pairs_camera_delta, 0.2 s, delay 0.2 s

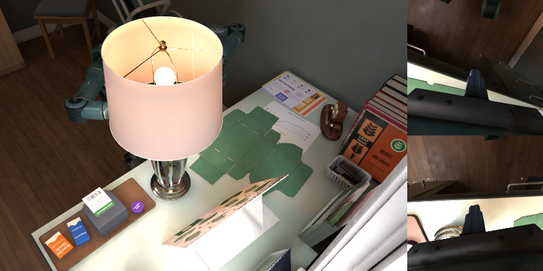R -187 30 1391, -5 67 74, 61 -56 56, 0. L 54 -201 1604, -4 64 76, 60 -59 53, 0. Base. Camera 1136, 5 -66 -75

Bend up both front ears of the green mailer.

R: position x=+0 y=+0 z=+0 rotation rx=+0.0 ry=+0.0 rz=+0.0 | L: position x=+0 y=+0 z=+0 rotation rx=+0.0 ry=+0.0 rz=+0.0 | base forward=+25 left=+23 turn_left=-0.7
